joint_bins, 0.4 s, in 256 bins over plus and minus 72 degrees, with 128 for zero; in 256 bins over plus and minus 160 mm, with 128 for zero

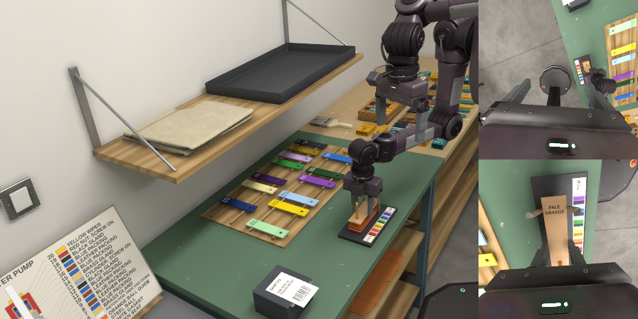R joints -2 1 -4 100 8 -98 151, 440 -213 66, -1 0 -100, -42 91 1, 39. L joints 131 2 -116 75 -78 45 159, 512 -5 446, 0 0 -100, 0 -100 0, 110. Torso joints 866. Base. Camera 1224 687 909, -35 -81 -47, -88 45 -13

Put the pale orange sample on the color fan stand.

128 128 128 125 128 132 128 0 128 128 128 128 128 128 128 255 128 128 128 128
